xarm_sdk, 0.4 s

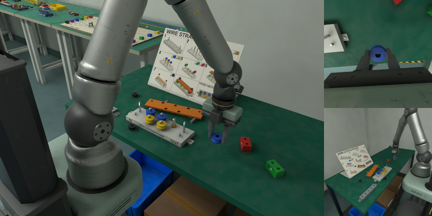R 380 -181 101, 0 0 -100, 1 -100 0, 37. Base. Camera -244 -451 627, 66 53 -54, 63 -77 1
arm.set_servo_cartesian([380.1, -181.3, 101.0, 179.8, 0.3, 0.8])
arm.set_gripper_position(285)
base.move(0.0, 0.0, 0.0)

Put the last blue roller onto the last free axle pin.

arm.set_servo_cartesian([398.9, -86.9, 104.2, 180.0, 0.2, 0.9])
arm.set_gripper_position(209)
